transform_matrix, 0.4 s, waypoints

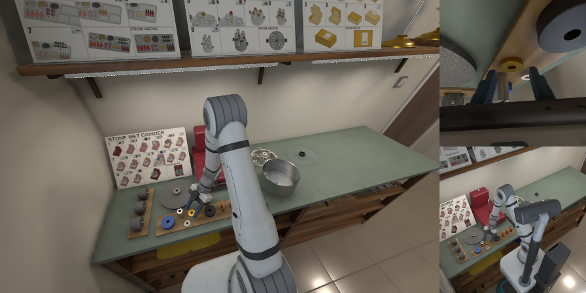R 398 158 35, -31 56 -77, -88 -48 0, 49. Base. Camera 7 127 731, 75 -21 -63, -27 -96 0
matrix: 0.364 -0.880 -0.305 0.398 -0.678 -0.475 0.561 0.158 -0.639 0.002 -0.769 0.035; gripper: 0.049
base: 0.000 0.000 0.000

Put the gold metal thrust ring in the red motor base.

matrix: 0.364 -0.880 -0.306 0.399 -0.677 -0.475 0.561 0.158 -0.639 0.003 -0.769 0.026
